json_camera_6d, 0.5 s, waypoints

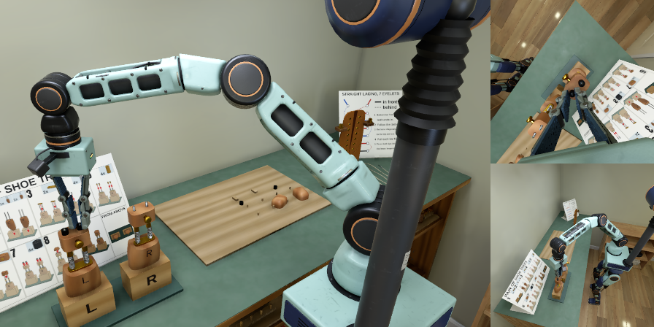R -361 119 868, -3 89 46, -100 -1 -6, 14. Base. Camera 811, 3 -88 -47
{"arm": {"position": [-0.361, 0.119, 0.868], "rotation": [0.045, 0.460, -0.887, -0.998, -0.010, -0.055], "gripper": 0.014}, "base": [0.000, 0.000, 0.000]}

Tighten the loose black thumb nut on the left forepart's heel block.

{"arm": {"position": [-0.361, 0.120, 0.868], "rotation": [-0.689, 0.313, -0.653, -0.724, -0.340, 0.601], "gripper": 0.000}, "base": [0.000, 0.000, 0.000]}
